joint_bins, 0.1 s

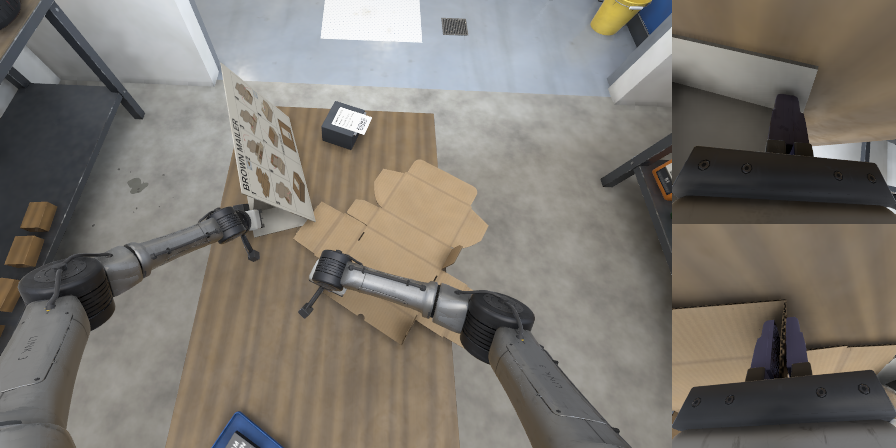R joints 37 11 -85 81 38 -73 96, 385 35 839, 4 7 -100, 37 92 8, 9. L joints 45 36 -89 66 38 -28 70, 570 272 823, 48 -12 -87, -13 97 -21, 0. Torso joints 545. Base. Head 3 68. Camera 219 5 1669, 38 2 -92, 6 -100 0

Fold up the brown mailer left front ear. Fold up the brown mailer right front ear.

128 128 128 128 128 128 128 0 128 128 128 128 128 128 128 1 128 128 128 128 128 128
